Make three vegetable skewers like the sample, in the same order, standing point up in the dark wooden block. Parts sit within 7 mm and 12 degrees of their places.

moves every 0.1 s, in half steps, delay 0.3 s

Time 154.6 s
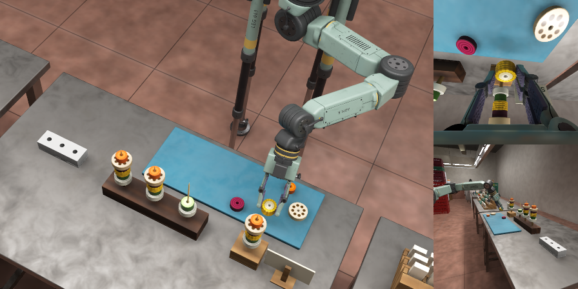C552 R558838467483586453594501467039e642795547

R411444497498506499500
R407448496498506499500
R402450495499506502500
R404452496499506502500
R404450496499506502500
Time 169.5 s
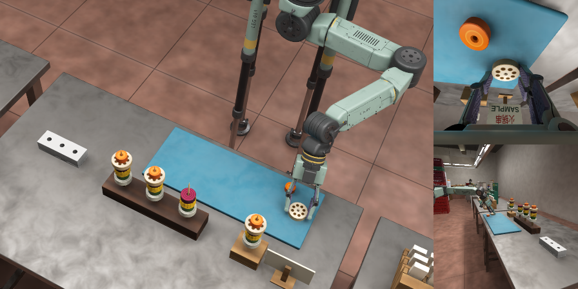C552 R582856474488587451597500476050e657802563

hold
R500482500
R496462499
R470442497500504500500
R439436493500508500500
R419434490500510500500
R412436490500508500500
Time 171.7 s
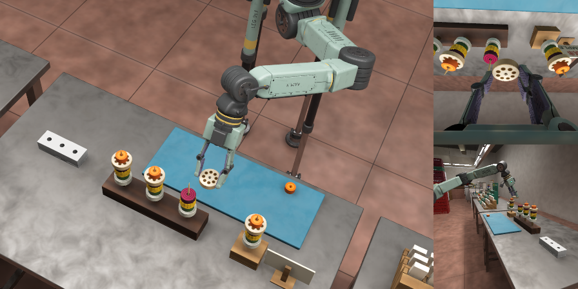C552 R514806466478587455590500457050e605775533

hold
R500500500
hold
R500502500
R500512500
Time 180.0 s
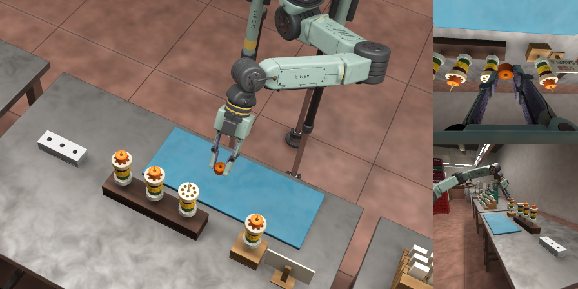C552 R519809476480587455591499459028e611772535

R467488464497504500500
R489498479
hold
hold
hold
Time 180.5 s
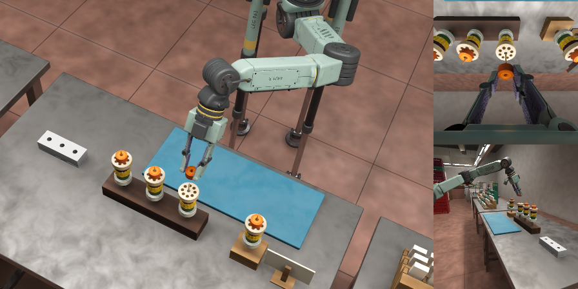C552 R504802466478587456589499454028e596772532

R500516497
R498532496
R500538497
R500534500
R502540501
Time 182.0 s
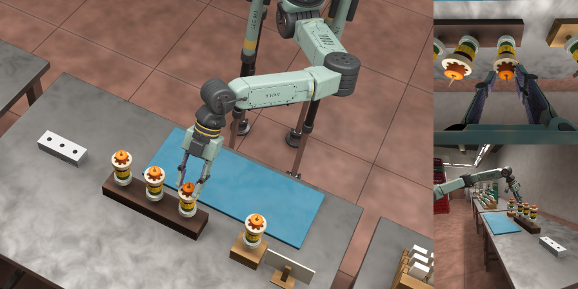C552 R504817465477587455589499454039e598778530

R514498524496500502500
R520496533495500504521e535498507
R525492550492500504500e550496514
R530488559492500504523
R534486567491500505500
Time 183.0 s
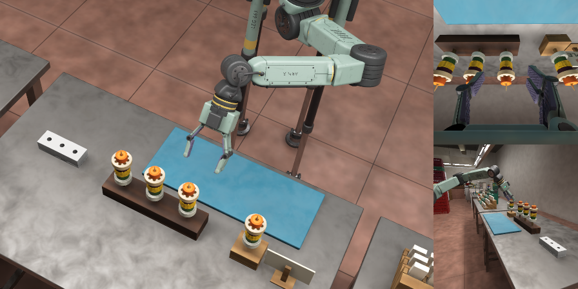C552 R513814484473580446589499454086e616775536

R510496523
R504500508
hold
hold
hold
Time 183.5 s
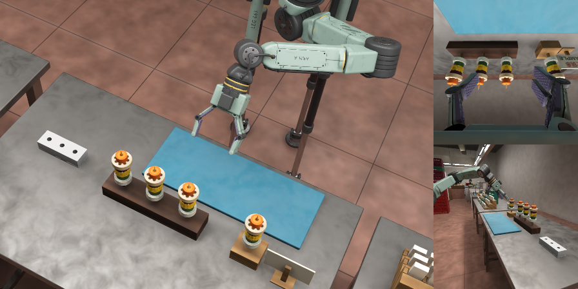C552 R519811495470576442589500454100e626773542

hold
hold
hold
hold
hold
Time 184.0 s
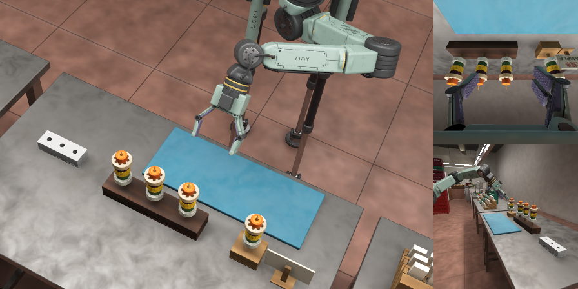C552 R519811494471576443589500454100e626773542

hold
hold
hold
hold
hold
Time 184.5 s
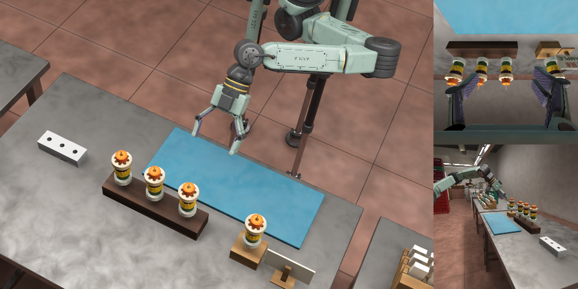C552 R519811494471576443589500454100e626773542

done
